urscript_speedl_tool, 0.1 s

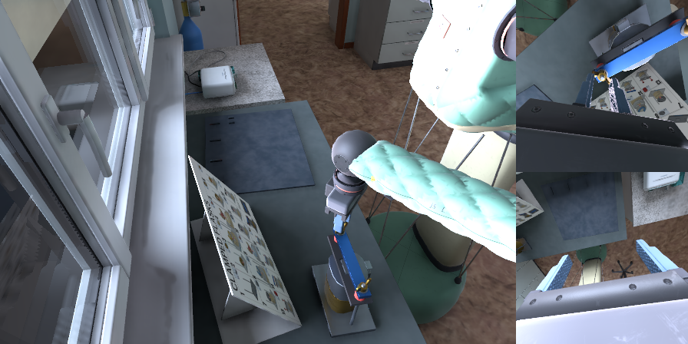R -36 272 1174, 0 100 0, -16 0 99, 110. L 166 659 513, 0 100 0, -58 1 -81, 27. Camera 882, -3 69 72, 100 4 0

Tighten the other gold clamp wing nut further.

speedl(in_tool([0.004, 0.000, 0.002, 0.00, 0.00, 0.00]), a=5) # right
rq_move(0) # right
speedl(in_tool([0.058, 0.079, -0.002, -0.03, -0.02, -0.71]), a=5) # left
rq_move(193) # left
